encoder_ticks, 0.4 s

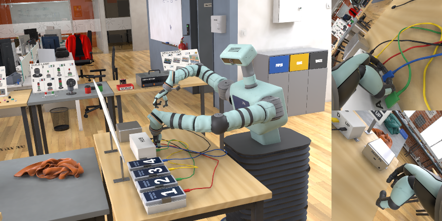R joints 87 104 -62 124 102 -74 71, 498 -331 131, 0 1 -100, 100 0 0, 14, tips 14 21 90, 14 58 91, 6 36 62. L joints 95 35 -65 57 135 -87 -28, 622 36 35, -1 8 -100, 3 100 8, 4, tips 14 -27 90, 15 -51 93, 5 -37 53. Torso joints 161. Base. Camera 1010 1603 696, -26 -92 -28, -96 28 -5
3039,3229,1339,3459,3207,1205,2851,14,14,21,90,14,58,91,6,36,62,3128,2444,1308,2696,3586,1054,1735,4,14,-27,90,15,-51,93,5,-37,53,161,0,0,2048

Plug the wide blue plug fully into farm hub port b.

3039,3229,1339,3459,3207,1205,2851,14,14,20,90,14,58,91,6,36,62,3121,2454,1312,2704,3582,1076,1756,0,16,-44,81,19,-34,81,5,-37,53,161,0,0,2048
